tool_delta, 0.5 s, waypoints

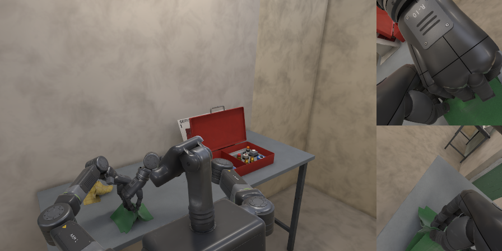R -240 704 907, 1 100 0, -83 1 -56, 1, tips 15 35 125, 21 50 125, 4 52 126, -12 47 122, -28 49 109. L -287 704 980, 0 100 0, -83 0 -56, 0, tips 18 -37 125, 22 -53 126, 4 -50 126, -13 -46 122, -28 -49 109. Base. Camera 782, 0 34 94, 100 1 0

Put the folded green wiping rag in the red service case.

R521512442500500500499t502524491i499489495m500492496r500500500l500500500 L521513443t500475490i497515494m501508496r500499500l500500500 B500500500
